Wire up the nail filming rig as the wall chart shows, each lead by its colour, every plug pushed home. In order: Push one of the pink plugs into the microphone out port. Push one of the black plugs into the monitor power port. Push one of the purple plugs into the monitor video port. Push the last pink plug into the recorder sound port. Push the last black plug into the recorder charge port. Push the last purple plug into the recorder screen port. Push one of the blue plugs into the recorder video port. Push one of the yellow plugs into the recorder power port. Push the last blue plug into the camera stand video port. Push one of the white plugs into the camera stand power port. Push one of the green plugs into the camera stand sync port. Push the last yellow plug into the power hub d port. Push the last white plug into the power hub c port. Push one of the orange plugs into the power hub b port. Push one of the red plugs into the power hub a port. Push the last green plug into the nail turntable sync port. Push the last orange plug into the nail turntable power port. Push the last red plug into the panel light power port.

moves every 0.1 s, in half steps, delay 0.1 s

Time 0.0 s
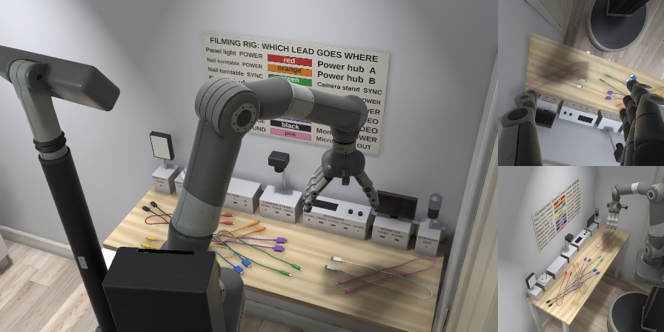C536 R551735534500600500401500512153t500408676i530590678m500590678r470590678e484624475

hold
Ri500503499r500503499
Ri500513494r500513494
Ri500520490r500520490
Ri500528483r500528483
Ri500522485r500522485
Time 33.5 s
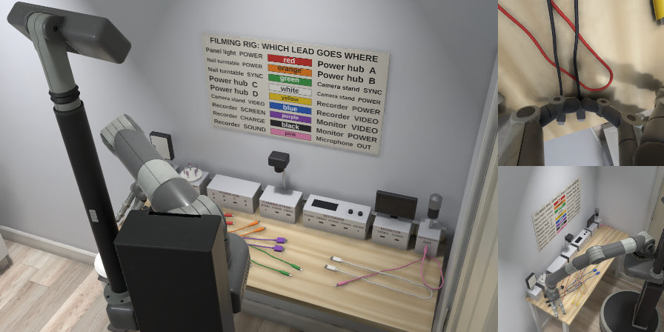C536 R386824635491600504426496433000t500487658i530625657m500509661r470624658e402690558

Rt500503498i500496504m500494496r500498501
Ri500493506r500497503
R498498500i500495504m500494497r500497503
R498490500i500498501
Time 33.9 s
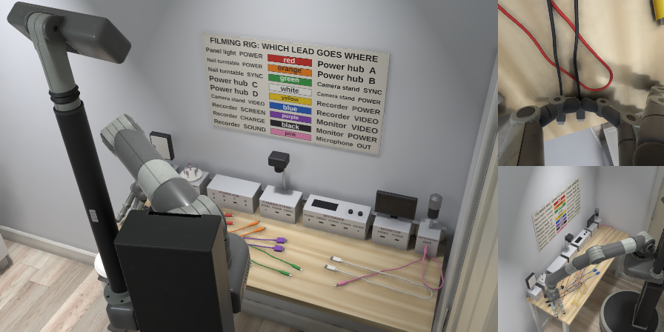C536 R386825635491600504426496433000t500487658i530619662m500508660r470619662e403690558

R500478500r500499500
R502468500t500504498i500503498m500493496r500499501
R500460500i500503498r500497502
R500460500t500505497i500502498m500492495r500494504
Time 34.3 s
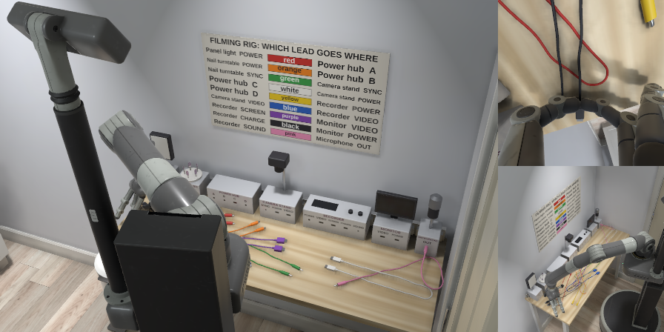C536 R385819634491600504426496433000t500487658i530615666m500508660r470619662e402687557

R502470500m500491495r500496503
R502484500t500506497i500499501m500490495r500494504
R500492500i500494504m500490494r500493505
R500498500t500507496i500493505m500489493
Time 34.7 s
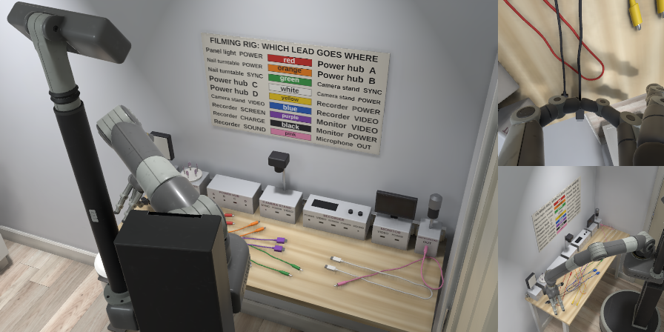C536 R385814635491600504426496433000t500487658i530616664m500508661r470612667e402682556

Ri500495503m500488493r500494503
Rt500508496i500495503r500496502
Rt500508495i500495503m500487492r500496502
Rt500509495i500493504m500486491r500494503
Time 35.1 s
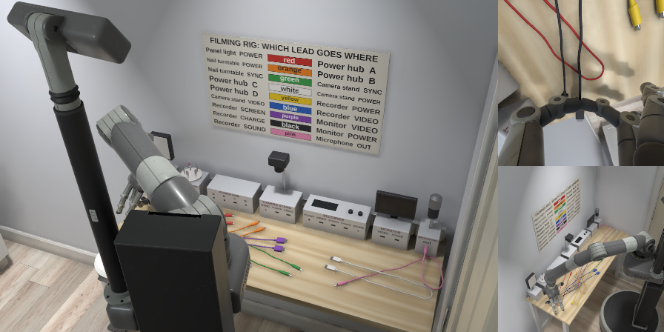C536 R385814635491600504426496433000t500487658i530608670m500508661r470605671e402682556

Ri500494504m500485491r500493504
Ri500494503r500493503
Ri500495502r500495502
Ri500497501
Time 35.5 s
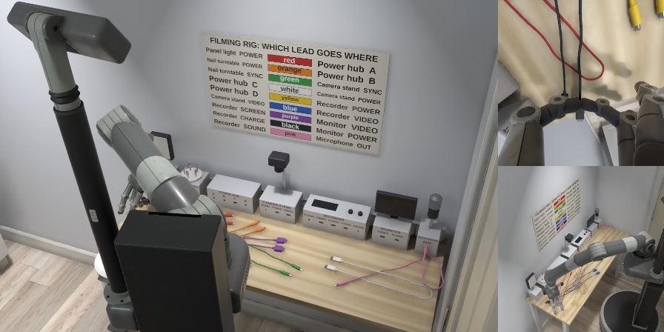C536 R385814634491600504426496433000t500487658i530600674m500508661r470597675e402682556

R505494497i500496501
R509488491
R518480487500498500500
R525474480500496500500
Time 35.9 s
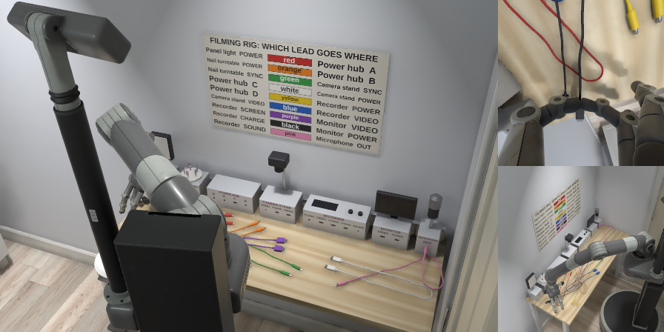C536 R388811633491600504426496433000t500487658i530595675m500508661r470595676e403678555

R537464473500494500500
R544454466500494500500i500499501r500499501
R555444460500494500500
R562436453498492498500
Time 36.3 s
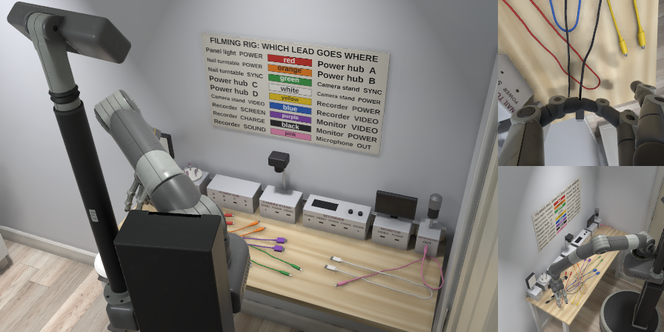C536 R397802625491599504429497429000t500487658i530595676m500508661r470595676e406664551

R571426446498492498500e539408468
R578418441498490500500e548404463
R582410442498490500500e550408453
R580406443498490500500
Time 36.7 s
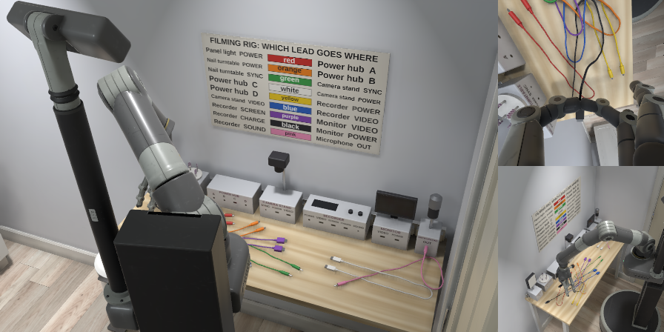C536 R414784613491599504435497424000t500487658i530594676m500508661r470594677e416643542

R575402447498490498500
R572400452498490498500
R567396458496492499500
R564394463496492499500
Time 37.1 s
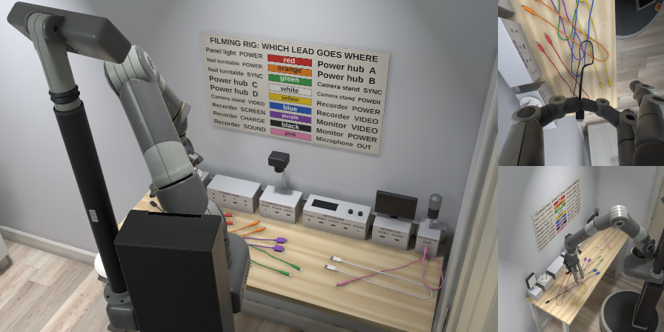C536 R429761602490599504440497420000t500487658i530594676m500508661r470594677e428626527

R557392468498492498500
R549390473498492498500
R540388480496494497500
R535388485496496497500
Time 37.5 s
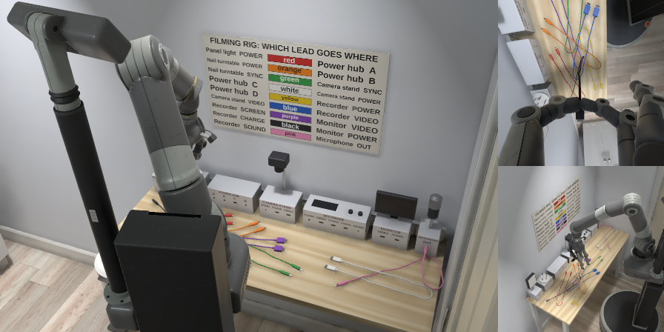C536 R439740596490599503445497417000t500487658i530594676m500508661r470594677e437617514

R528388488498496498500
R524388488498496500500
R518388491498496500500
R515390492498496498500
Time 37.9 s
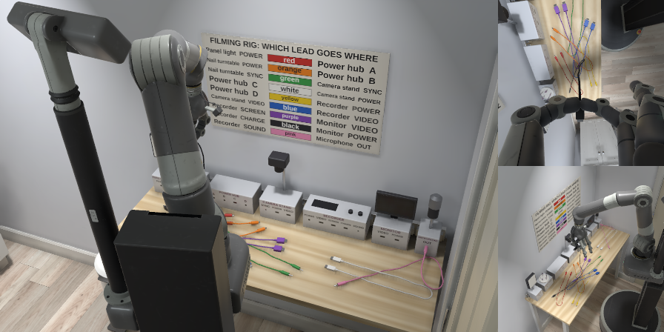C536 R445713592490599503448497415000t500487658i530594676m500508661r470594677e450610498

R511392494
R509394495498498498500
R509394495498496500500
R509394495
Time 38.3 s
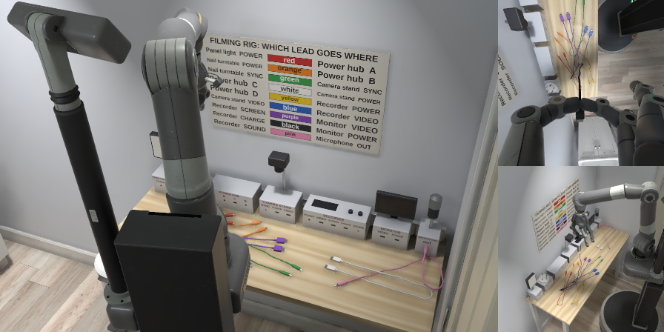C536 R447693591490600502450497414000t500487658i530594676m500508661r470594677e456609492

R507392495498498500500
R507392495498498498500
R509394495498498498500
R509400495498498500500
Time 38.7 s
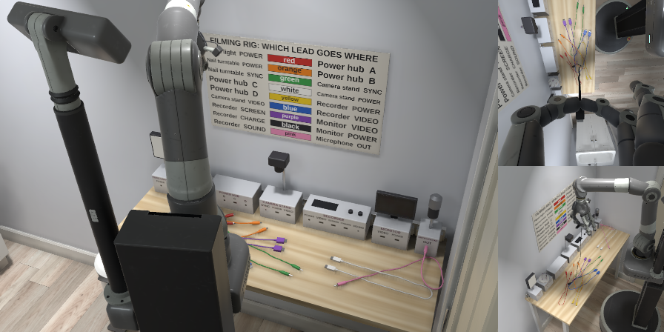C536 R449666589491600502452497412000t500487658i530594676m500508661r470594677e458608489

R507408495498498500500
R505416497
R505428497498498500500
R504440499
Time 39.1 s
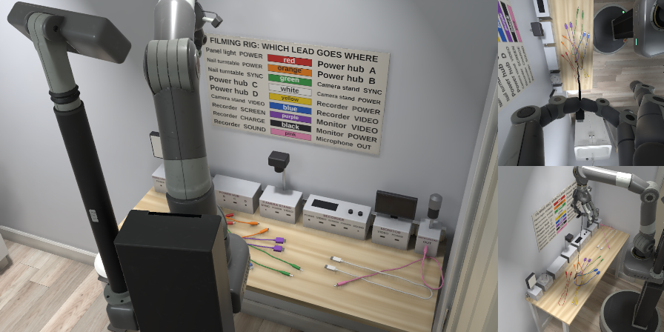C536 R450650588490600502453497412000t500487658i530594676m500508661r470594677e457609491

R504450499
R504460499
R502474498500498498500
R502484498
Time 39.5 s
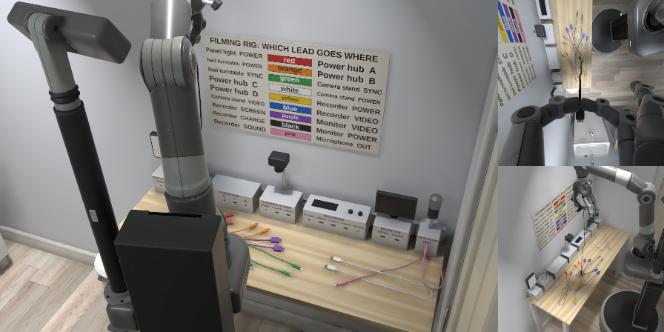C536 R451640587490600501454497411000t500487658i530594676m500508661r470594677e454609495

R500492500
hold
R500500500
hold
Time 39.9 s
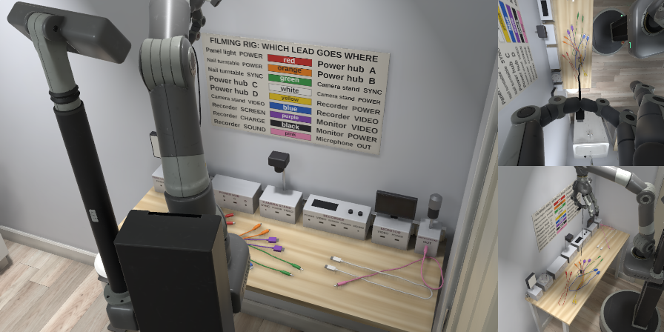C536 R451638587491600501454497411000t500487658i530594676m500508661r470594677e454609496

hold
hold
hold
hold
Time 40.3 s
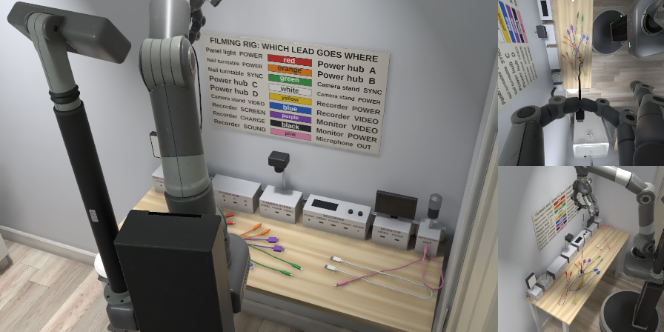C536 R451638587491600501454497411000t500487658i530594676m500508661r470594677e454609496

hold
hold
hold
hold
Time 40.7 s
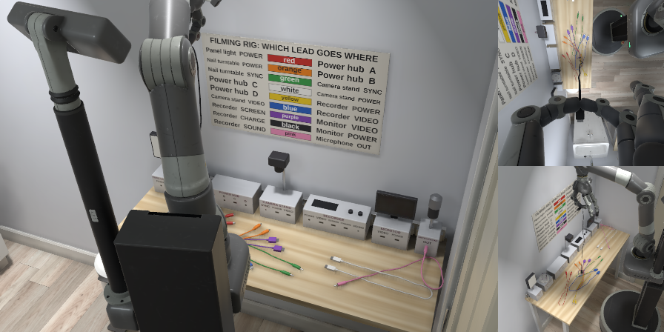C536 R451638587491600501454497411000t500487658i530594676m500508661r470594677e454609496

hold
hold
hold
hold
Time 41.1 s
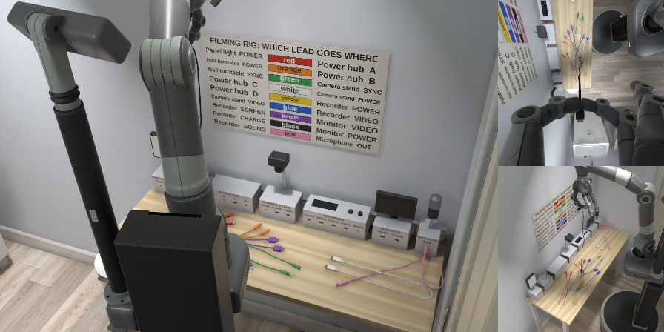C536 R451638587491600501454497411000t500487658i530594676m500508661r470594677e454609496

R500498500
R496498499
R492498501
R484498500
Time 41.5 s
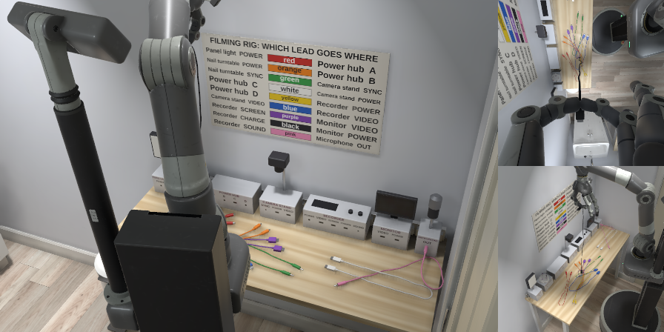C536 R450638587491600501454497411000t500487658i530594676m500508661r470594677e454609496

R478498499
R472496500
R464494500
R455494501
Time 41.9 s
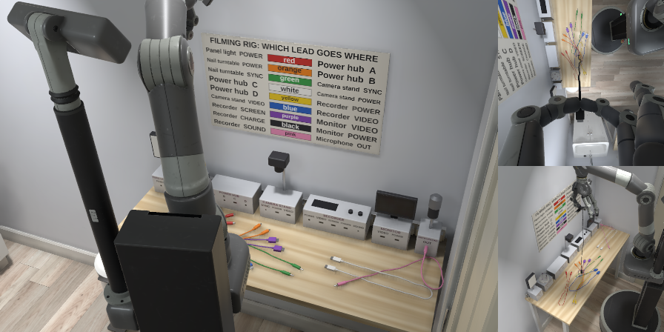C536 R445637587491600501454497411000t500487658i530594676m500508661r470594677e453609496

R449494500
R445494500500500502500
R441492499
R441492499
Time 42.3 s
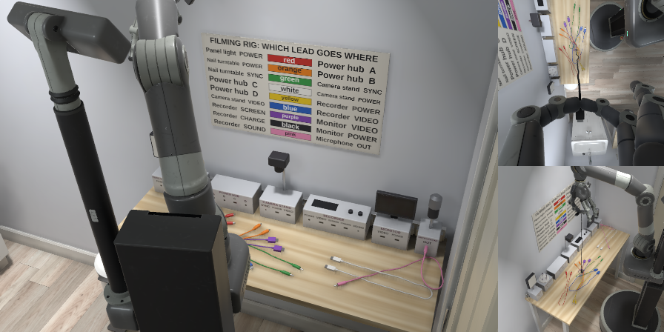C536 R431636587490600501454497411000t500487658i530594676m500508661r470594677e449610498

R441492499
R443494499
R449494500
R455494501e474504512
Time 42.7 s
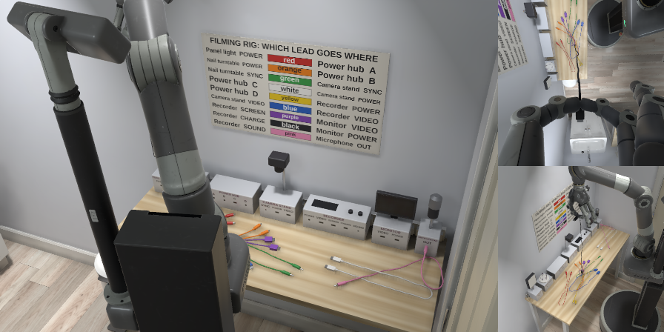C536 R420634587491600501454497411000t500487658i530594676m500508661r470594677e446611501

R462494500
R468496499
R478496499
R486498500
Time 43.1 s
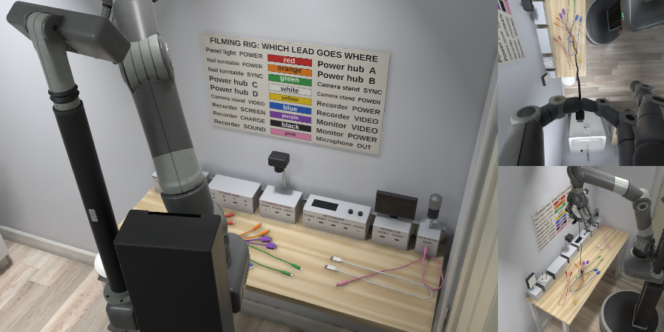C536 R412633587491600501454497411000t500487658i530594676m500508661r470594677e442612503

R490498500
hold
R498500500
hold
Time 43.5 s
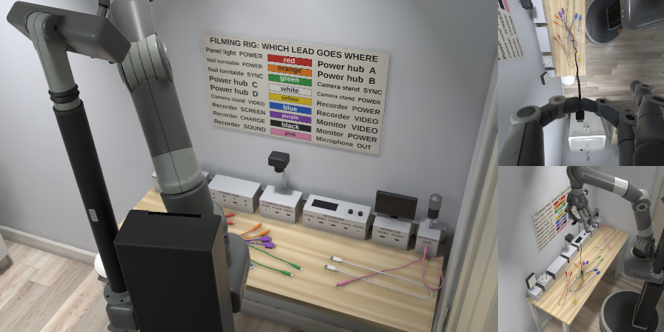C536 R410633587490600501454496411000t500487658i530594676m500508661r470594677e441612504

hold
hold
hold
hold
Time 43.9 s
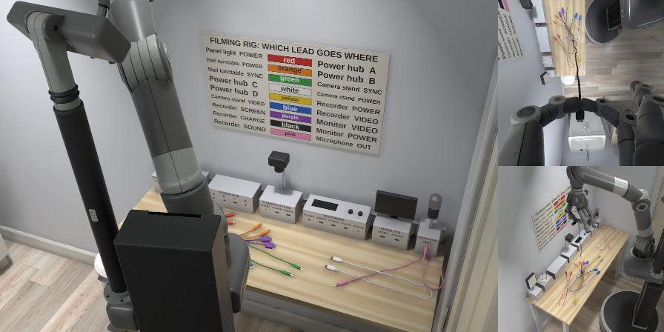C536 R410633587490600501454496411000t500487658i530594676m500508661r470594677e441612504

R505502495
R508506487
R514512474
R522520465
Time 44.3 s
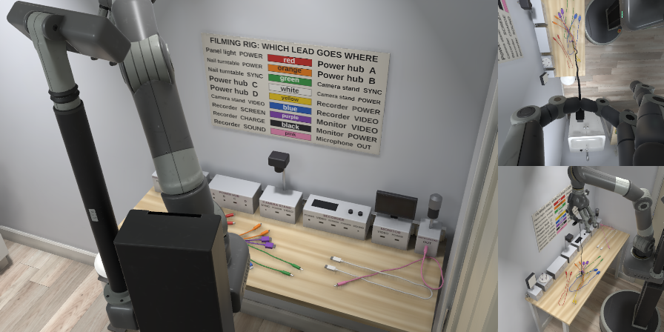C536 R412635585490600501454496411000t500487658i530594676m500508661r470594677e444611499

R529526454
R535532445
R541538433
R546542428
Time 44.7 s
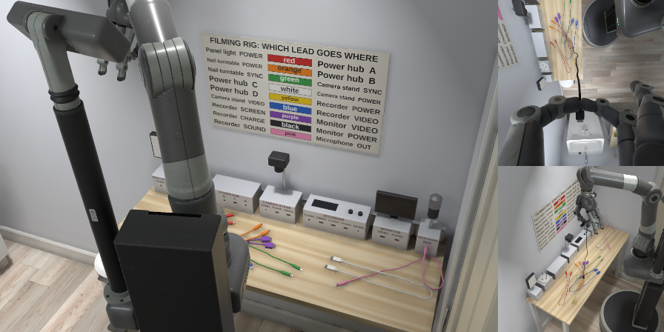C536 R418641575490600501454497411000t500487658i530594676m500508661r470594677e455608489

R543540434
R535536441
R528528452
R522522463e526508465
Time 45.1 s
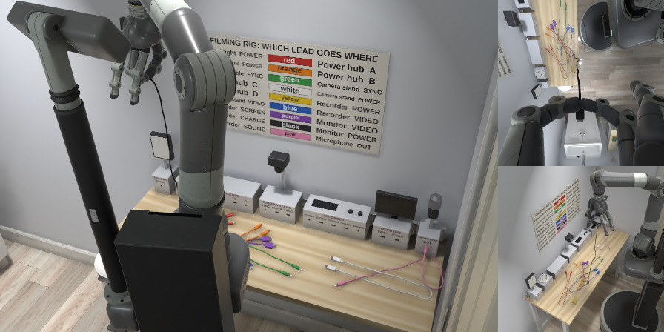C536 R426650560490599502454497411000t500487658i530594676m500508661r470594677e474609476

R516514476e499504467
R508508485e482500475
Re482498485
R500502498
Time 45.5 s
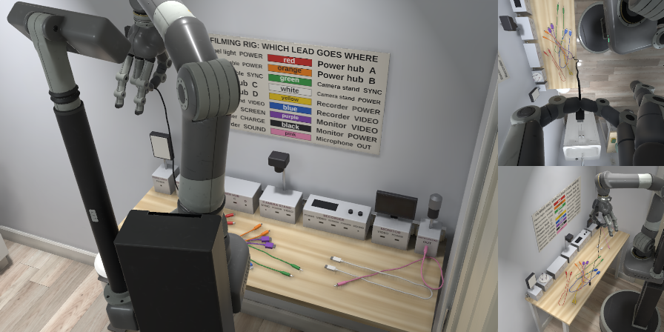C536 R429653555490600501454497411000t500487658i530594676m500508661r470594677e475610468

hold
hold
hold
hold
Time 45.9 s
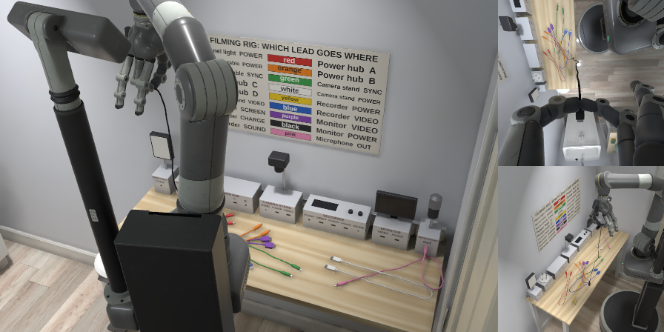C536 R429653555490600501454496411000t500487658i530594676m500508661r470594677e475610468

hold
hold
hold
hold
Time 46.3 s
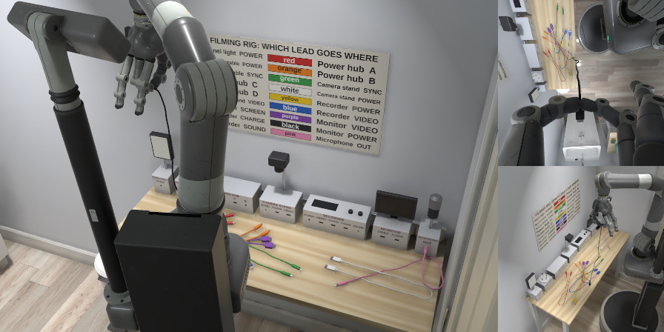C536 R429653555490600501454496411000t500487658i530594676m500508661r470594677e475610468

hold
hold
hold
hold
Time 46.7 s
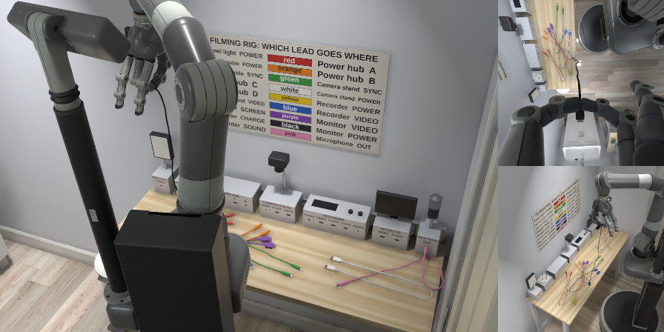C536 R429653555490600501454496411000t500487658i530594676m500508661r470594677e475610468

R496502497
R489508494
R475514490e491498493
R466518485e487498492
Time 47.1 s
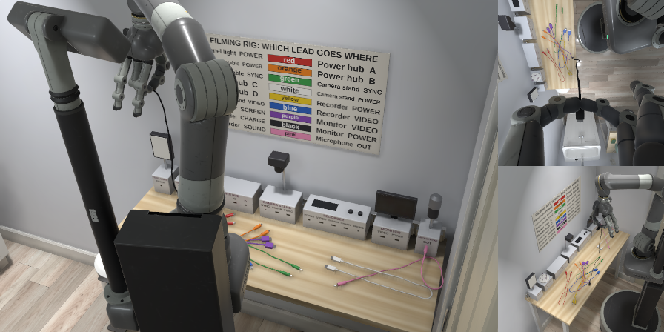C536 R426655554490600501454496411000t500487658i530594676m500508661r470594677e474610467

R454524481e489500492
R445530475
R441532475500500500500
R441532475
